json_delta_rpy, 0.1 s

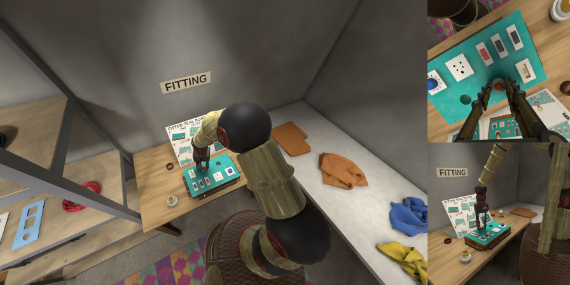R 467 222 84, 0 0 -100, 9 100 0, 35. Base. Camera 46 187 914, 59 -5 -80, -8 -100 0

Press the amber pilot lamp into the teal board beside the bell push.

{"arm": {"position": {"x": 0.1, "y": 0.1, "z": -2.2}, "grip": 0.18}}
